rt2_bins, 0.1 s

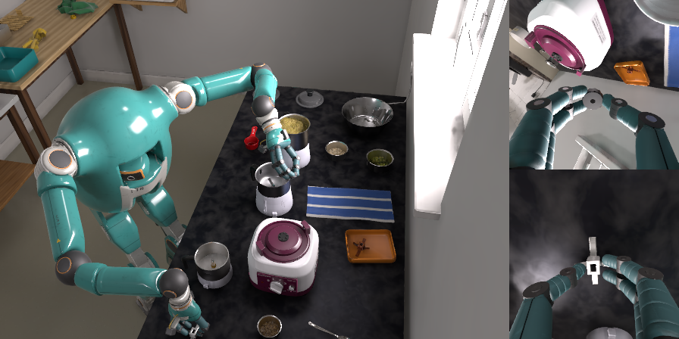R 623 -223 26, 5 2 -100, -91 -41 -5, 22, tips 0 -20 145, 12 19 147, -12 19 147. L 565 278 243, 76 -28 -58, 2 91 -41, 18, tips 0 18 144, 12 -17 146, -12 -17 146. Base. Camera 1244 -508 1244, -53 49 -69, 72 69 -6

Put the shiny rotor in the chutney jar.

0 128 128 127 128 128 128 216 128 130 128 128 126 128 128 127 128 128 128 128 128 128 128 249 128 128 128 128 128 128 128 128 128 128 128 128
